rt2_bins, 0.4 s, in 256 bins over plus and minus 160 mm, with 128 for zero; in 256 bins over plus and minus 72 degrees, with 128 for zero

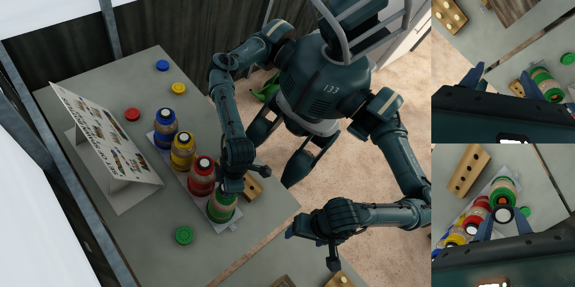R 543 25 226, -1 0 -100, 63 77 -1, 43. L 508 276 241, 0 0 -100, 52 -86 0, 76. Base. Camera 864 157 996, -45 -28 -85, -68 72 12

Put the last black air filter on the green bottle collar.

0 127 128 126 128 128 128 165 128 128 128 128 128 128 79 128 128 128
